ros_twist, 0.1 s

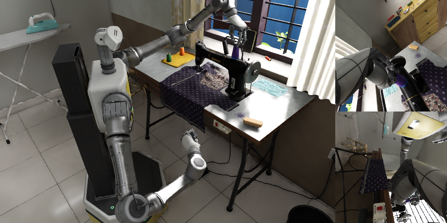R 431 -178 718, 62 73 -28, -59 67 45, 0, tips 22 48 87, 19 52 135, 6 47 80, -11 44 71. L 747 138 1060, 2 -2 -100, -45 89 -3, 16, tips 16 -33 133, 25 -63 135, 7 -66 134, -11 -47 60. Base. Camera 165 -1117 1607, 11 79 -60, 98 -17 -5

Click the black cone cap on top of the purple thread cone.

right_twist: {linear: {x: 0.000, y: 0.000, z: 0.000}, angular: {x: 0.00, y: 0.00, z: 0.00}}
right_gripper: {position: 0.000}
right_thumb: {thumb_x: 0.000, thumb_y: 0.000, thumb_z: 0.000}
right_index: {index_x: 0.000, index_y: 0.000, index_z: 0.000}
right_middle: {middle_x: 0.000, middle_y: 0.000, middle_z: 0.000}
right_ring: {ring_x: 0.000, ring_y: 0.000, ring_z: 0.000}
left_twist: {linear: {x: 0.001, y: -0.001, z: 0.086}, angular: {x: -0.01, y: -0.04, z: 0.00}}
left_gripper: {position: 0.001}
left_thumb: {thumb_x: 0.000, thumb_y: 0.000, thumb_z: 0.000}
left_index: {index_x: 0.000, index_y: 0.000, index_z: 0.000}
left_middle: {middle_x: 0.000, middle_y: 0.000, middle_z: 0.000}
left_ring: {ring_x: 0.000, ring_y: 0.000, ring_z: 0.000}
cmd_vel: {linear: {x: 0.000, y: 0.000}, angular: {z: 0.00}}
